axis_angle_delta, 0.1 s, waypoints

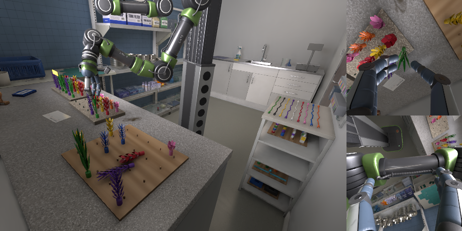R 258 -223 1550, 0 0 -100, 100 0 0, 126, tips 0 -75 146, 12 74 147, -12 74 147. L 584 225 1054, 2 -1 -100, 37 93 -1, 26, tips 0 23 145, 12 -20 146, -12 -22 146. Base. Camera 558 1020 1324, -40 -80 -45, -91 41 6

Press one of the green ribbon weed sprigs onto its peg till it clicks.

right position: 0.0 0.0 0.0
left position: 0.0 0.0 2.2; rotation: -0.13 0.99 -0.06 0.1; gripper: 2.9; thumb: 0.0 0.1 0.0; index: 0.0 -0.2 0.0; middle: 0.0 0.0 0.0
base: 0.0 0.0 -0.1
